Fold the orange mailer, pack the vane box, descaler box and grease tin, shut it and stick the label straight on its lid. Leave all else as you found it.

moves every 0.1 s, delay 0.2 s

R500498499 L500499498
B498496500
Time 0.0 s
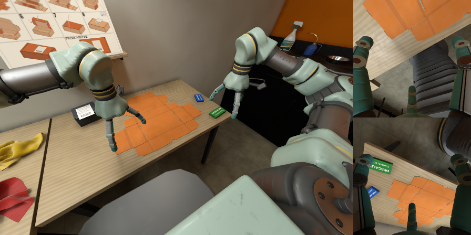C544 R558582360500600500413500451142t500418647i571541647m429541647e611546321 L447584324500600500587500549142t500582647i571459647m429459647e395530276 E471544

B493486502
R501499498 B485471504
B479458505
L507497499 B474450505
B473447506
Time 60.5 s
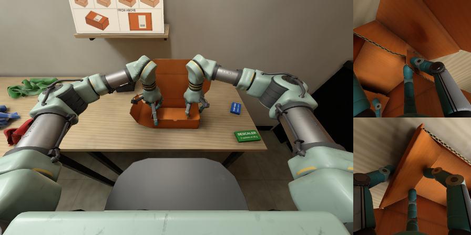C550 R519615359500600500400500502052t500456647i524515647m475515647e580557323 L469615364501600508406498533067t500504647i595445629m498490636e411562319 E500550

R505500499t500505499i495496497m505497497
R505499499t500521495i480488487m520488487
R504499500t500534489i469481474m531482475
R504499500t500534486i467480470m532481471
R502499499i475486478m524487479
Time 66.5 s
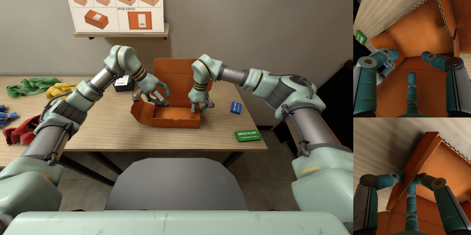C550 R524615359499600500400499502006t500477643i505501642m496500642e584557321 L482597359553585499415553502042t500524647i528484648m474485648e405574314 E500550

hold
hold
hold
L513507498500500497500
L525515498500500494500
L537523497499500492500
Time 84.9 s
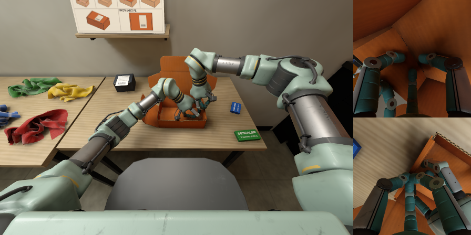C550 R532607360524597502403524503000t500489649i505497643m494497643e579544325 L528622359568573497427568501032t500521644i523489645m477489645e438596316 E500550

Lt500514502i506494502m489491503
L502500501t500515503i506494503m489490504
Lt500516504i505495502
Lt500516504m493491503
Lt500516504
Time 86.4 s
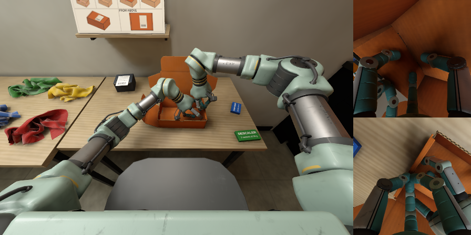C550 R532607360525597502403524503000t500489649i505498644m493498644e579544325 L528621360568573498427568502046t500526644i528484647m470484647e438596316 E500550

Rt500516492i487497495m513498495 Lt500523505i499498500
Rt500517492i486496494m514497494 Lt500524505m503492500
Rt500518491i485496493m515497493 Li499498500
Rt500519490i484495492m516496492 Lt500522504m502492501
Rt500520490i483495491m517496491 L501505501m502492501
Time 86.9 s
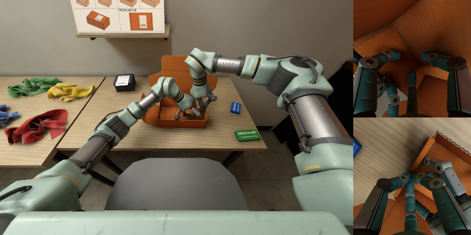C550 R532606360525597502403525503000t500489649i505498644m494498644e579544325 L528620360568573498427568502046t500529646i527484647m472484646e438595316 E500550

Rt500521489i482494490m518495490 L502501501
Rt500520489i483494490m517495490 L502501501m502492501
Rt500521488i482493489m518494489
Rt500522488i481492488m519493488
Rt500522487i481492487m519493487 Lt500518503i500498501
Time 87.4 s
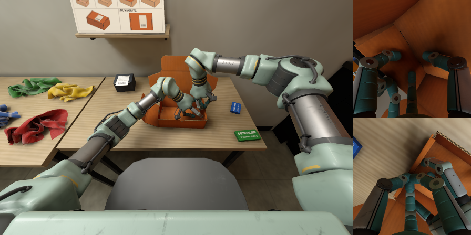C550 R532607360525597502403525503000t500490649i505498644m494498644e579544325 L528619360569573498427569502046t500531647i527484646m474484646e438595316 E500550

Rt500523486i480492486m520493486
Rt500524486i479491486m521492486 L501506500t500519502i502496501m498491501
R506524496t500525486i478491485m522492485 L502513499500500499500i503496501
R506520496t500526485i477490484m523491484 L502518498t500518501m496490501
R506517496t500527484i476490483m524491483 L503518498500500499500
R507514496t500528484i475489482m525490482 Li504497501m495492502
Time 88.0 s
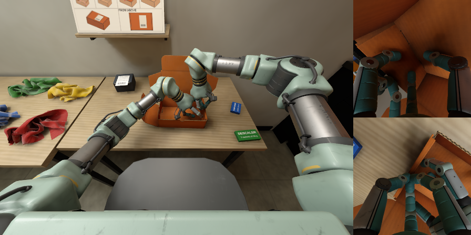C550 R532607360525597502403525503000t500490648i504499643m494498643e579544325 L528620360570572499428570502046t500531646i527484647m474483646e437596316 E500550

R507510496t500528483i474488481m526490481
R507507496t500529482i473488480m527489480 Lm494493502
R506504496i472487479m529488479 Lt500523504m493494503
R506501496t500529480i471486477m529487477
R506496496t500530480i471485476m530487476 L504512498t500524504m492495503
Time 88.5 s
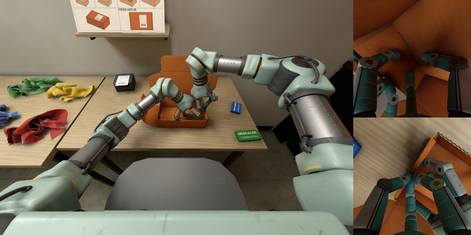C550 R533606359524597501403524502000t500492648i504500644m494499644e580544324 L528621359569572498428569501046t500528644i528483647m474482646e437596315 E500550

R506493497t500530479i470484474m531486474 Lt500525504i503498500
R507493498t500531479i469484473m532486474 Lt500526504m492495502
R506495499t500532477i468484471m532485472
Ri467483470m533485471 Lt500527504
R503499500t500533476i467483469m534484470 Lt500527505m492494502
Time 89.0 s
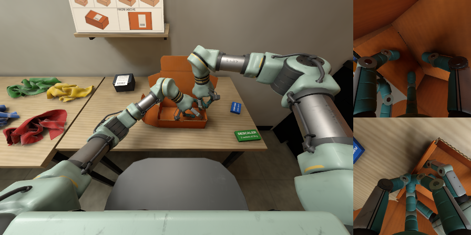C550 R534604358524597499403524503000t500492648i504500645m494499644e581542323 L527621359569572498428569502048t500529644i529483646m472483647e436596314 E500550

Rt500534475i466483468m534484469 Lt500528505
Rt500534474i466482466m535484467
Rm534484467 Lt500529505i501498501
Rt500528480i472485475m529487476
R501501500t500522485i479489483m522490483 Li501499501
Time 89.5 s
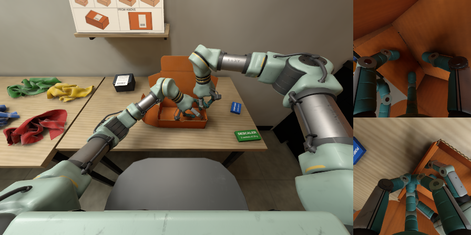C550 R535604358524597499403524503000t500492648i504500644m494499644e581542323 L527620359569572498428569502048t500529645i530483646m471483647e437596314 E500550

R500503501t500515490i486493490m514494490 Lt500530505
R499506501t500509495i494497497m506499497 Lt500530504
R499509501t500505497i499500500m501501500 Lm494494501
R499511501t500505497 Li500499500
R500512500 Lt500531504
R501515500i499501500m501501500 Lm495494501
